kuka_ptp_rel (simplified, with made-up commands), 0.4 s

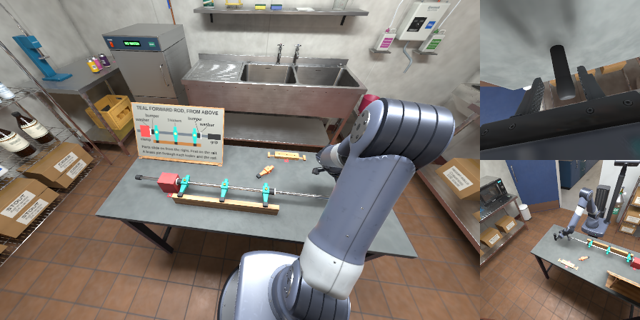R joints 14 37 99 -59 49 117, 460 -249 936, 1 -67 -74, 100 2 0, 54. Torso joints 502. Base. Head 8 48. Camera 20 164 1526, 66 9 -74, 14 -99 0

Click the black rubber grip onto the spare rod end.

PTP_REL {A1 -0.74, A2 1.14, A3 0.45, A4 -3.39, A5 0.75, A6 3.95}
